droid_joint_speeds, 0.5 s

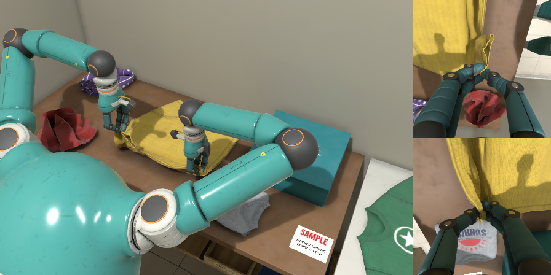R joints 140 75 -91 135 103 -79 87, 397 -144 49, 10 0 -100, 100 0 10, 0, tips 0 -9 146, 12 4 148, -12 5 147. L joints 144 71 -75 131 -62 90 -88, 359 114 137, 6 0 -100, -100 1 -6, 0, tips 0 7 146, 12 -5 147, -12 -3 148. Torso joints 307. Base. Camera -275 -545 897, 64 35 -68, 48 -88 0

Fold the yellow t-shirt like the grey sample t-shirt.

[0.00, 0.04, 0.00, 0.06, -0.02, 0.00, 0.02, 1.00, 0.000, 0.000, 0.000, 0.000, 0.000, 0.000, 0.000, 0.000, 0.000, 0.02, 0.02, 0.01, 0.08, 0.21, -0.04, 0.06, 1.00, 0.000, 0.000, 0.000, 0.000, 0.000, 0.000, 0.000, 0.000, 0.000, 0.000, 0.000, 0.000, 0.000]
